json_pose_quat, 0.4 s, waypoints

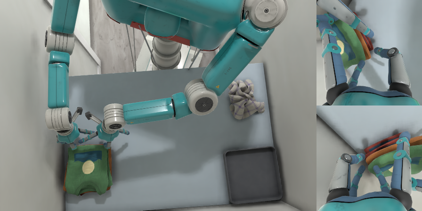R 575 -208 903, 33 2 -94, 73 63 27, 31, tips 0 -22 123, 83 0 119, 0 23 123, -23 0 123. L 529 -91 903, 42 -21 -88, -78 -58 -23, 35, tips 0 24 123, 92 0 112, 0 -24 123, -96 0 108. Base. Camera 462 113 1932, -12 -4 -99, -33 94 0
{"right": {"position": [0.575, -0.208, 0.903], "rotation": [0.146, 0.423, 0.891, 0.081], "gripper": 0.031, "thumb": [0.000, -0.022, 0.123], "index": [0.083, 0.000, 0.119], "middle": [0.000, 0.023, 0.123], "ring": [-0.023, 0.000, 0.123]}, "left": {"position": [0.529, -0.091, 0.903], "rotation": [0.006, -0.854, 0.461, -0.241], "gripper": 0.035, "thumb": [0.000, 0.024, 0.123], "index": [0.092, 0.000, 0.112], "middle": [0.000, -0.024, 0.123], "ring": [-0.096, 0.000, 0.108]}, "base": [0.000, 0.000, 0.000]}

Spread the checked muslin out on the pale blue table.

{"right": {"position": [0.560, -0.200, 0.945], "rotation": [0.137, 0.424, 0.891, 0.081], "gripper": 0.032, "thumb": [0.000, -0.021, 0.124], "index": [0.085, 0.000, 0.118], "middle": [0.000, 0.023, 0.124]}, "left": {"position": [0.514, -0.083, 0.946], "rotation": [0.009, -0.858, 0.459, -0.231], "gripper": 0.034, "thumb": [0.000, 0.025, 0.124], "index": [0.096, 0.000, 0.108]}}
